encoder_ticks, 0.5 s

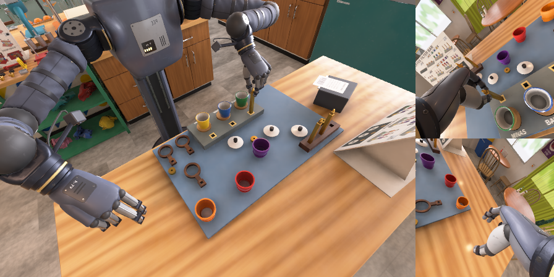R joints 64 57 -42 84 80 -78 -12, 611 -360 194, -1 0 -100, 87 50 0, 71, tips 15 4 124, 24 90 126, 6 90 125, -10 40 66, -21 39 60. L joints 66 53 -64 130 46 -88 65, 489 173 140, 5 0 -100, -100 7 -4, 2, tips 16 -35 124, 16 -58 126, 7 -45 63, -11 -43 56, -22 -42 51. Torso joints 699. Base. Camera 860 -269 589, -54 32 -78, 61 78 -10
2780,2693,1572,3000,2957,1164,1915,71,15,4,124,24,90,126,6,90,125,-10,40,66,-21,39,60,2797,2648,1316,3524,2571,1047,2788,2,16,-35,124,16,-58,126,7,-45,63,-11,-43,56,-22,-42,51,699,0,0,2048

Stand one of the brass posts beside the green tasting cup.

2780,2693,1572,3001,2957,1164,1915,71,15,3,124,24,90,126,6,90,125,-10,40,66,-21,39,60,2798,2647,1317,3523,2572,1046,2787,13,16,-27,124,15,-67,126,7,-44,67,-11,-43,60,-21,-41,55,699,0,0,2048
